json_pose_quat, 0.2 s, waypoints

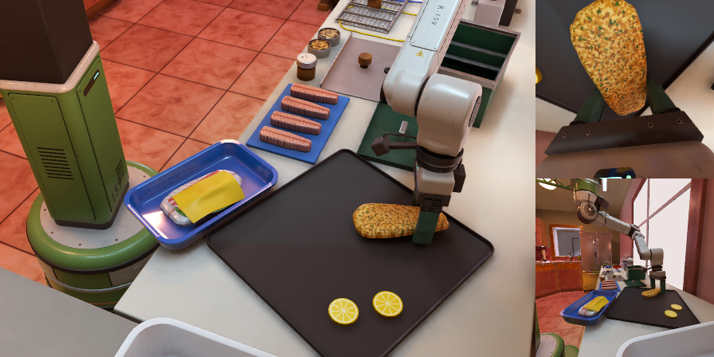R 679 -300 871, 0 -11 -99, 4 99 -11, 70. Base. Camera 497 -942 1559, -9 72 -69, 99 12 0
{"arm": {"position": [0.679, -0.300, 0.871], "rotation": [0.000, 0.020, 0.998, -0.056], "gripper": 0.070}, "base": [0.000, 0.000, 0.000]}

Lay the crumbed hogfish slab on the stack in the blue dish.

{"arm": {"position": [0.679, -0.299, 0.866], "rotation": [0.000, 0.022, 0.998, -0.062], "gripper": 0.068}}
